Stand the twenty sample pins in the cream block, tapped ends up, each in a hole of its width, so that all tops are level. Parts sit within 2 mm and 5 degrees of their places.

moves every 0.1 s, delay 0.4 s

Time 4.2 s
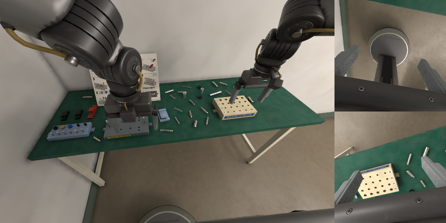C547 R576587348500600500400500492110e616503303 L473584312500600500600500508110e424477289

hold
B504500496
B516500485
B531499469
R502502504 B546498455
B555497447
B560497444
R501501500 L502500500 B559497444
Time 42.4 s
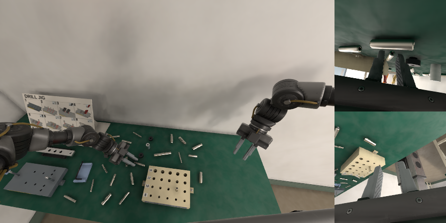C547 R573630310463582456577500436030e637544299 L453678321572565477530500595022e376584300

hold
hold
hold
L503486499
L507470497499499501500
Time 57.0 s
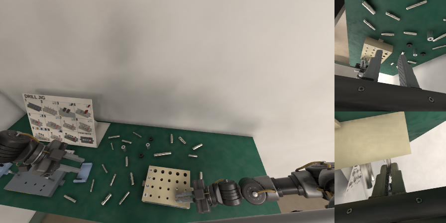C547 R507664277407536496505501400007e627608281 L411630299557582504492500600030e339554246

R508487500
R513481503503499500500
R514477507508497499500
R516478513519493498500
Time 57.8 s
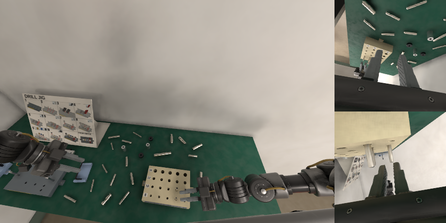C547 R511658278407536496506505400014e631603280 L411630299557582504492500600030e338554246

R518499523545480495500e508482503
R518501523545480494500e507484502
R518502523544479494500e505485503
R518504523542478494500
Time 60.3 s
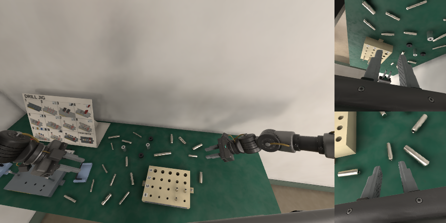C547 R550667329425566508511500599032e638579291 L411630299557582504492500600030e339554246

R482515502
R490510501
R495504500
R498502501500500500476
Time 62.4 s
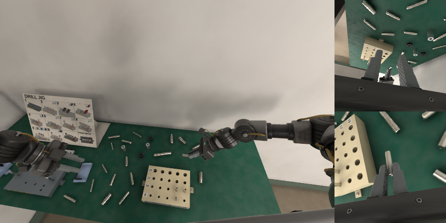C547 R526663325432573495523527593011e621581309 L411630299557582504492500600030e338554247

R455493474469523462500
R455495475473523460500
R458499476478521461500e402492504
R462504478483518465500e408484497
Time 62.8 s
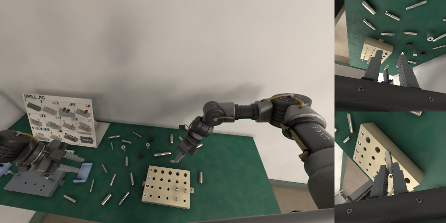C547 R507655314457583464566556550011e594576327 L411630299557582504492500600030e338554246

R472510485490511476500e432490491
R481512491496506488500
R492509496
hold
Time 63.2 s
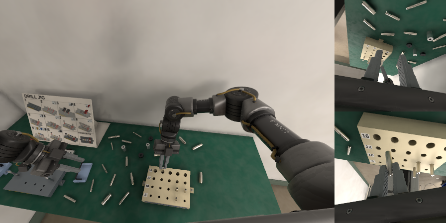C547 R490653304486579441597522507011e556575333 L411630299557582504492500600030e339554246

R501501500500500500500
hold
hold
hold
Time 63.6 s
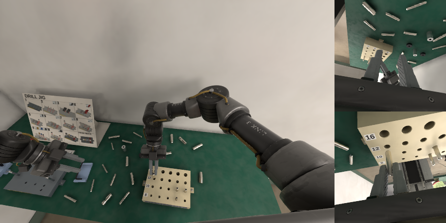C547 R481657300497576435600500496011e537574330 L411630299557582504492500600030e339554246

R500501500
R501503500
R500505499
R500506499
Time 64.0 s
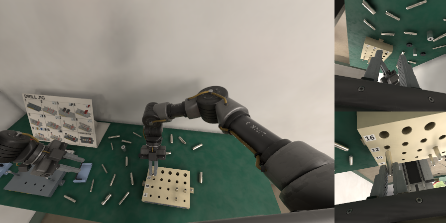C547 R481657299497576435600500496011e536574330 L411630299557582504492500600030e338554246

R499506499
R500505500
R500505500
R500505500
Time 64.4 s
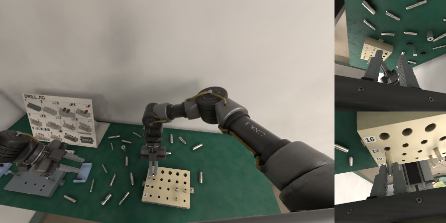C547 R481658299497576435600500496011e536575330 L411630299557582504492500600030e338554246

R500506500
R500506500
R500506500
R500505500
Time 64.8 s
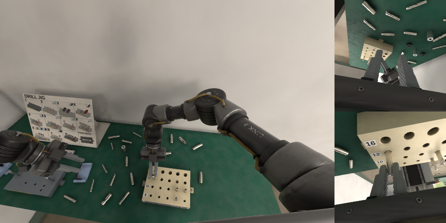C547 R481660299497576435600500496011e535576329 L411630299557582504492500600030e339554246

R500504500
hold
hold
R500500500
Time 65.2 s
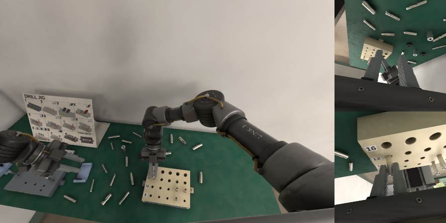C547 R481663299497576435600500496011e534578329 L411630299557582504492500600030e339554246

hold
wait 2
R500500500500500500510
R500500500500500500507
hold
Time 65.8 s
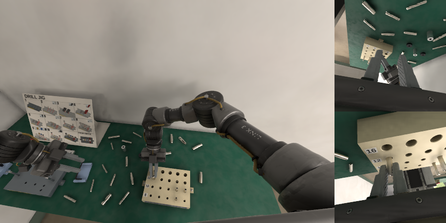C547 R481664299497576435600500496011e534578328 L411630299557582504492500600030e339554246

hold
R500499500 L500500501500499501500
R501492503 L501509509500492504500
R502483507500500501500 L503520519500482508500
R509477509501498504500 L505534532500468511500
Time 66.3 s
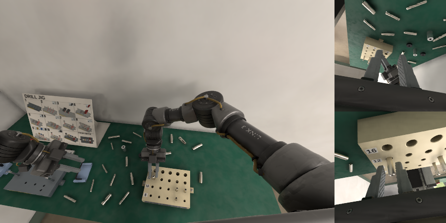C547 R481664299498576435600500496020e534578328 L411630299557582504492500600030e339554246

R518476508503495508500 L507541542502457513500
R534475508508488518500 L509544545505450511500
R547476508513480528512 L510540542509448508500e522530550
R557477508518474535500 L510536536512447504500
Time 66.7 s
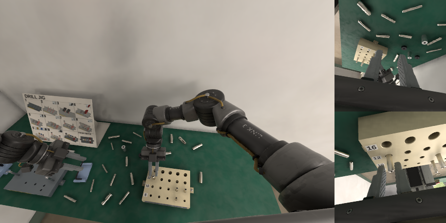C547 R481661301497576435600500496018e535576330 L411634303552585510481500598030e339555249

R560479507520472536500 L510531531515448501500
R560482507523472533500 L510527524519450497500
R560484507525471530500 L509525520521451494500e538554529
R559485506527471527500 L508521512522454493500e542542535
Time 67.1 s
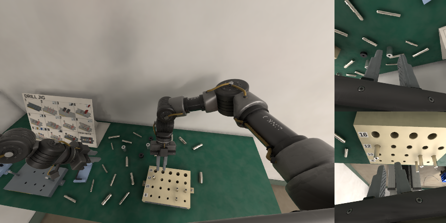C547 R493651304489580442597522512019e557569335 L414650319524589538428490569030e345564265

R559486506527472525500 L508516508522460493500e545533535
R560487506527473522500 L507510504519469495500e538525526
R563487506528474519500 L506507502515478496500
R562486506528476516500 L503503499509487497500
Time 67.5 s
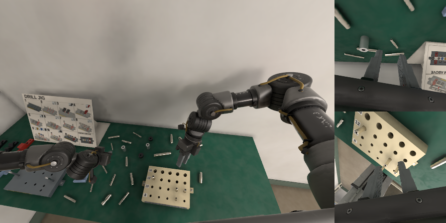C547 R516644307469586460566550557030e594561330 L417662330491577563401484504030e357583280

R561485506527478513500
R558485505523482510500
R553486505519486507500
R543489504512491505500
